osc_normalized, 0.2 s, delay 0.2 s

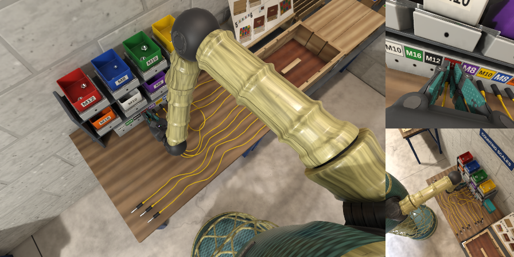R 792 -149 58, 94 -10 -32, -11 -99 -1, 12. Camera 306 33 984, 29 -28 -92, -72 -70 -2

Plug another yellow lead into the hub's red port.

[-0.001, -0.001, 0.003, 0.000, 0.000, 0.000, 0.56]
